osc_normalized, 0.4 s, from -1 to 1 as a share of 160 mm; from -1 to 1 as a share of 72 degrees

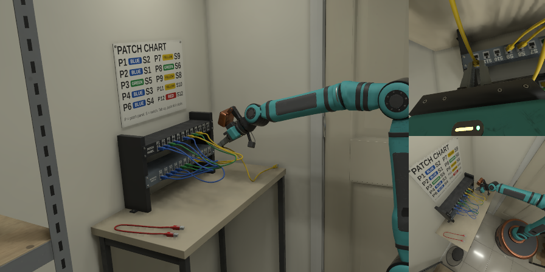R 836 -20 150, 79 9 -61, -11 99 0, 13. Camera -175 1374 599, 60 -76 -23, -79 -61 -6

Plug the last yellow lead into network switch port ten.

[0.061, 0.298, -0.072, 0.000, 0.000, 0.000, 1.00]
